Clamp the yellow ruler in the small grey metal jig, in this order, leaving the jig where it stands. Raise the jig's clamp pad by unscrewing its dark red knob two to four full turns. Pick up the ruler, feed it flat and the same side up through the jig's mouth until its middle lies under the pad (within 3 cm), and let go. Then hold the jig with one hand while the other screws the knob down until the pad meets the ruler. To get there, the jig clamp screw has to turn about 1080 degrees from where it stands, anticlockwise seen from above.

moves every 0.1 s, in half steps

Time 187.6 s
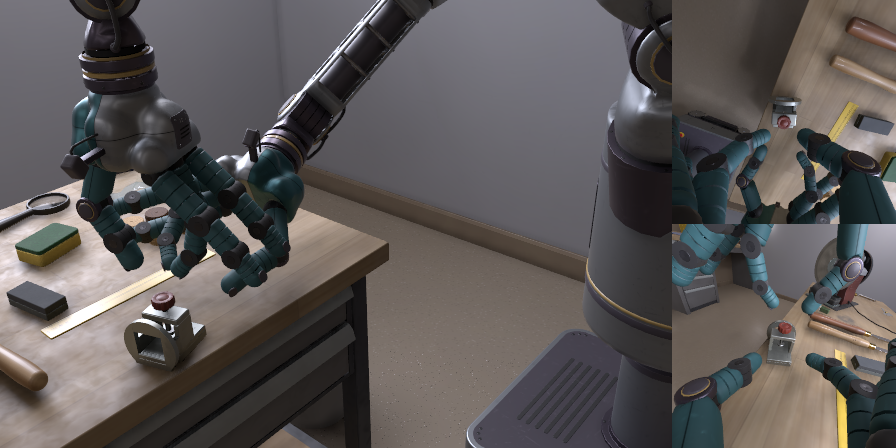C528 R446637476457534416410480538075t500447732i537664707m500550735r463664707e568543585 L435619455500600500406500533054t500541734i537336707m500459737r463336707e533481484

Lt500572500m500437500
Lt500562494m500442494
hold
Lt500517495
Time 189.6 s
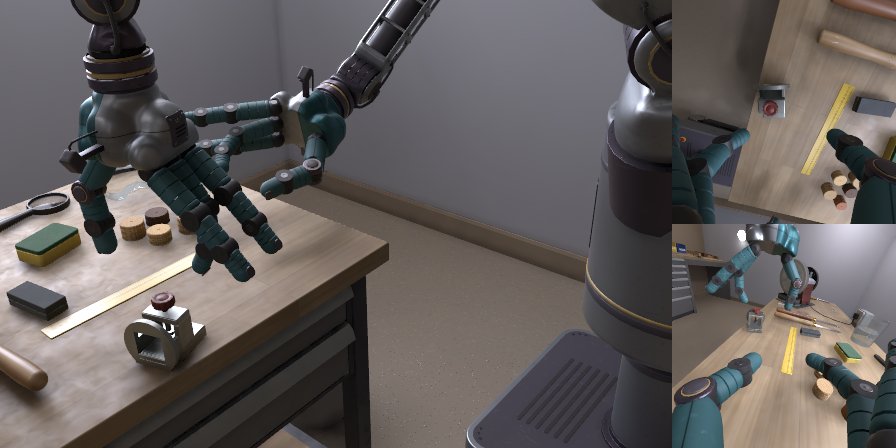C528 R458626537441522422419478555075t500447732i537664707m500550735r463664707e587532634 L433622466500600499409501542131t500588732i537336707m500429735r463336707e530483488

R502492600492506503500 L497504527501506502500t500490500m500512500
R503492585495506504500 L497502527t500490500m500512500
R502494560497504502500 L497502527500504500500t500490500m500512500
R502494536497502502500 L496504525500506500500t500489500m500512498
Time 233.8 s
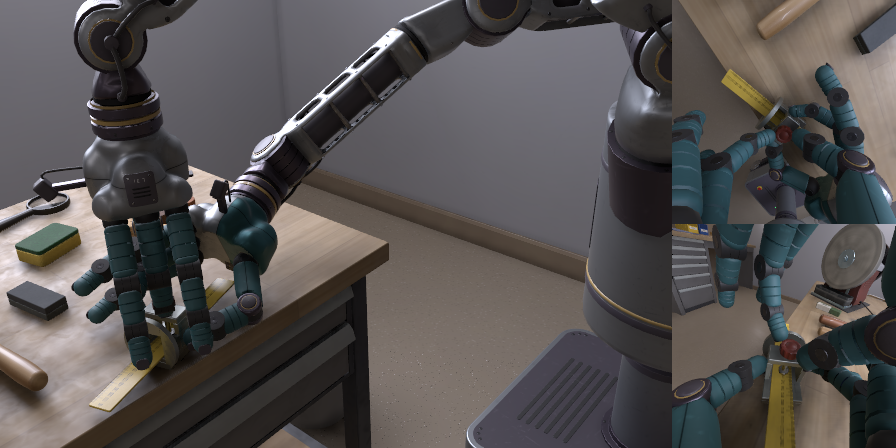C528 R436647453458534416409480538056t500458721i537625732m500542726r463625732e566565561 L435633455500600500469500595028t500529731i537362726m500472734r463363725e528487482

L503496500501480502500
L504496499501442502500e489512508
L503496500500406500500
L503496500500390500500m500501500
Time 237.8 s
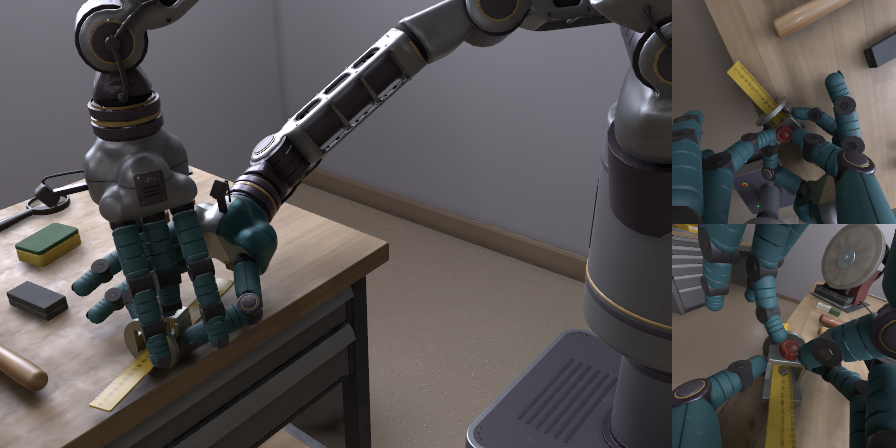C528 R436647453458534416409480538056t500458721i537625732m500542726r463625732e566565561 L435633455500600500463500593025t500528731i537361726m500474734r463362726e528487483

L503494500501530502500t500501500i500500499m500499500r500494497
Li500497498m500498500r500496498
L503496500500492500500t500502500m500498500
L502496499500458500500
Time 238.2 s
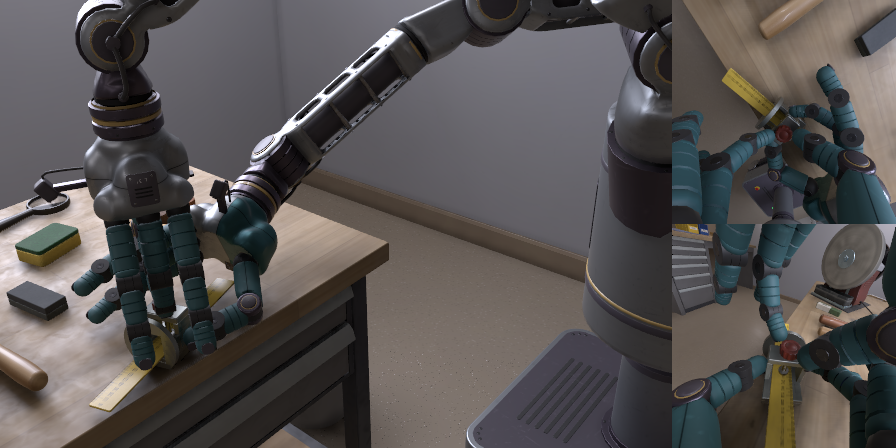C528 R436647453458534416409480537056t500458721i537625732m500542726r463625732e566565561 L435633455500600500467500595029t500529731i537359724m500472734r463356723e528487482

L502496499500418500500
L503496500500394500500e483514528
L504496502500390500500t500501500i500491494r500493495
L503496500498390501500i500486490m500499500
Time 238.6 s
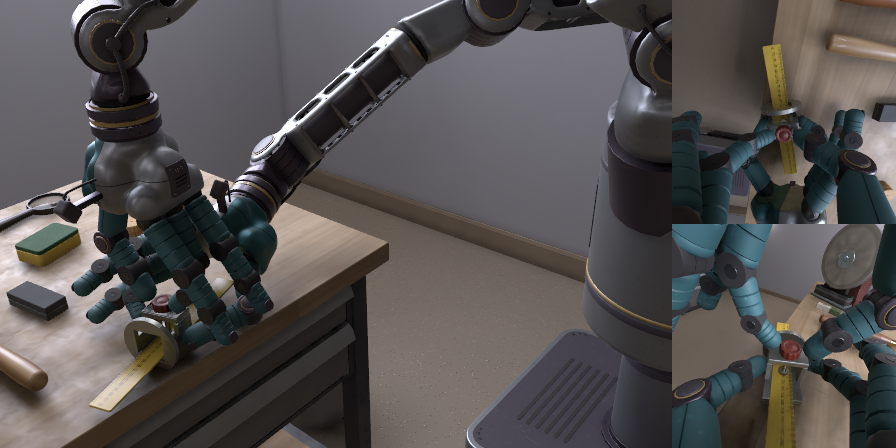C528 R436647453458534416409480537056t500458721i537625732m500542726r463625732e566565561 L435633455501600501410500543031t500530731i537354721m500471734r463353721e526488487

L503496500498390501500t500502500i500484488r500493495
L501496502498404501500i500487489r500493494
L503494500498446501500i500491492r500493494
L503496500497484500500i500494495r500493494
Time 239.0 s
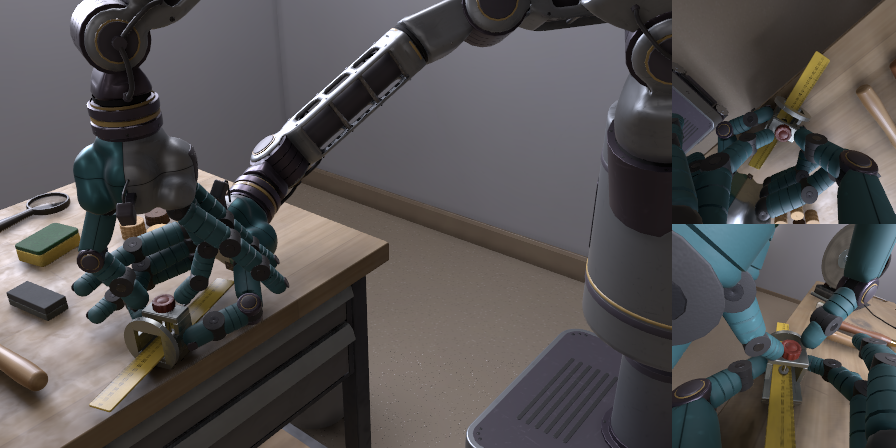C528 R436647453458534416409480537056t500458721i537625732m500542726r463625732e566565561 L435633455500600501401500487033t500532731i537339709m500471734r463349718e525489494

Lr500493494
Li500499499r500492493
Lt500497500m500503500r500488490
L506494501t500499500m500502499
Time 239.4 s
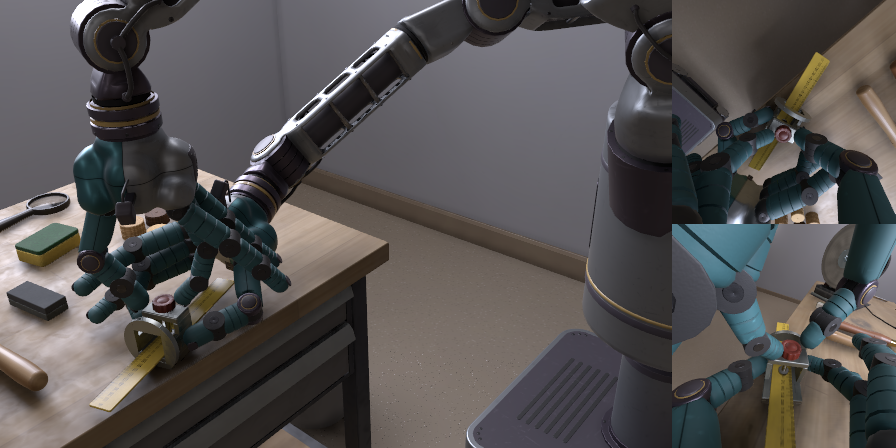C528 R436647453458534416409480537056t500458721i537625732m500542726r463625732e566565561 L435633455500600500401500488031t500531731i537337707m500471734r463343713e524490495

Lt500497499i500504504m500507498r500494494
Lt500494498i500510508m500512496r500505504
L503496500500514500500t500492498i500510508m500512497r500510508
L502496499500554500500i500513510r500510508
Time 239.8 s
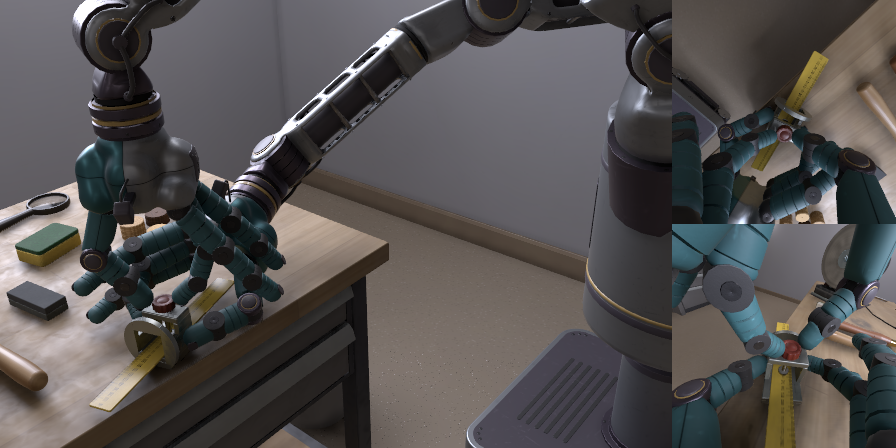C528 R436647453458534416409480537056t500458721i537625732m500542726r463625732e566565561 L435633455500600500400500492024t500528730i537349718m500476733r463344713e525489494

L502496499501592502500t500498500i500505504m500505499r500510508
L503496498501610502500t500499500i500497498m500504499r500510507
L503496498500610500500i500493495r500505503
L503498500502610499500t500498500i500493495m500505499r500499499
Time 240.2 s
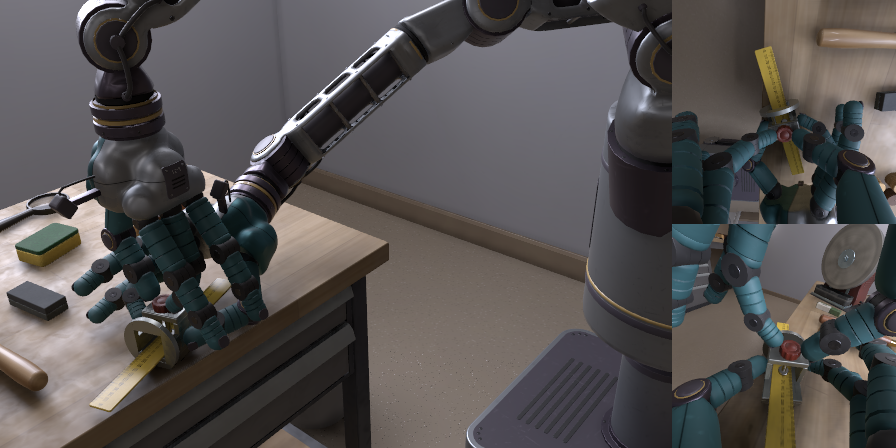C528 R436647453458534416409480538056t500458721i537625732m500542726r463625732e566565561 L435633455500600499428501569025t500528731i537351720m500475734r463356722e527487488

L503496500502608499500r500499499
L502496499503582500500t500499500i500499500m500502500r500501500
L504498499503538500500t500500499i500503502m500499500r500502502
Lt500501500m500498500r500501501
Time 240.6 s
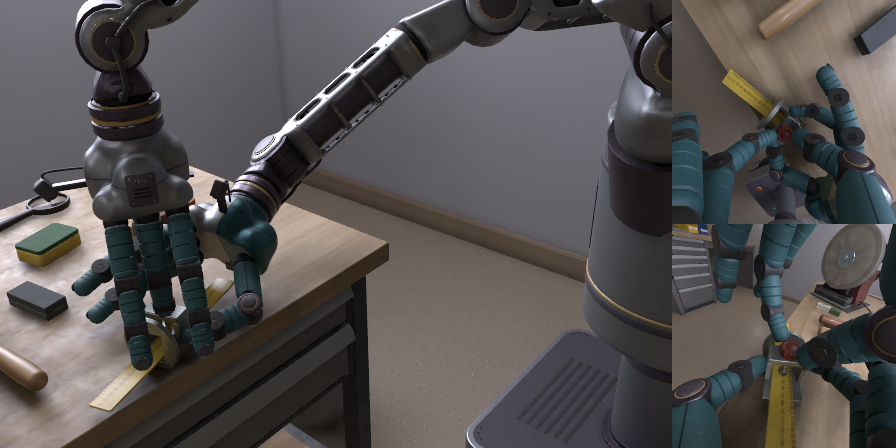C528 R436647453458534416409480538056t500458721i537625732m500542726r463625732e566565561 L435633455500600500469500595026t500529731i537353721m500475734r463354721e528487482

Lt500502500m500498500
L504496502500468500500m500498500e490514503
L503496500500424500500
L503496500500396500500t500501500i500496497
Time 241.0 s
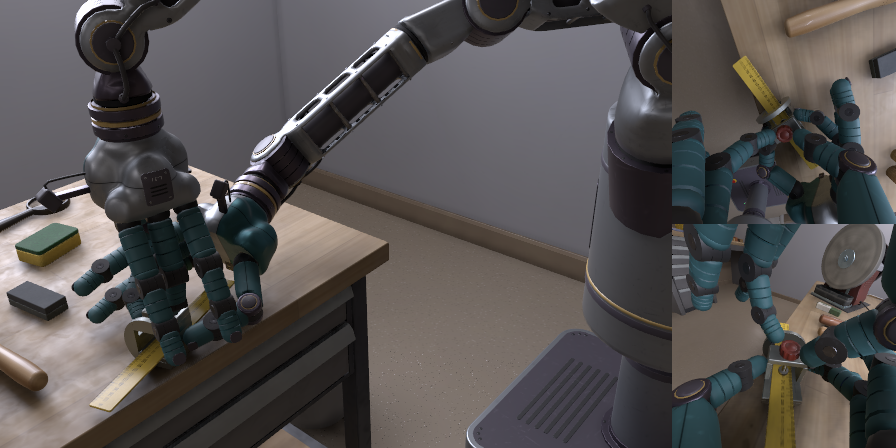C528 R436647453458534416409480538056t500458721i537625732m500542726r463625732e566565561 L435633455500600500446500584029t500530731i537356723m500473734r463356722e528487483

L503496500498388501500
L503496500498390501500i500495496r500499499
L502494503498390501500
L503496500497398500500t500499501i500479483m500501501r500480484
